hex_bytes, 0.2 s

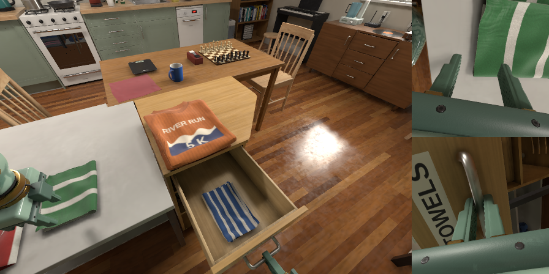R 195 650 94, -42 35 84, 17 94 -31, 12. L -387 430 161, -5 99 10, -36 -11 93, 50. Base. Head 0 46. Camera 1285, 0 72 70, 100 0 0

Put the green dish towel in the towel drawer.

800800800800800800F1D80A8008058008008008AA800800800800800
